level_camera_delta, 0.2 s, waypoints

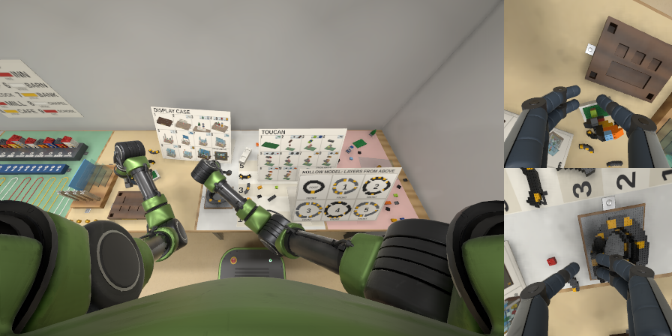R -174 775 379, 0 100 -2, -7 -2 -100, 24, tips 0 -21 146, 12 20 147, -12 20 147. L -512 723 350, 1 100 0, -96 1 -27, 23, tips 0 21 145, 12 -19 146, -12 -20 147. Base. Head 0 59. Camera 854, 0 86 51, 100 0 0

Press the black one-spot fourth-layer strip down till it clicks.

R499508501501500500499t500500500i500500500m500500500 L501500500500501500501t500501500i500499501m500500500 B500499500
